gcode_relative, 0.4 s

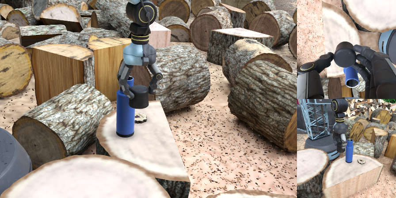R 679 -218 554, 1 0 -100, -95 31 -1, 66, tips 0 -50 175, 30 28 178, 0 40 178, -30 28 178. Camera 187 -1150 1026, 45 78 -43, 88 -47 6

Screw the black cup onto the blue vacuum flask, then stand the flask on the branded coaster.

G91 G1 X2.5 Y43.1 Z72.1 A-0.1 B-0.1 C5.5 S51.2
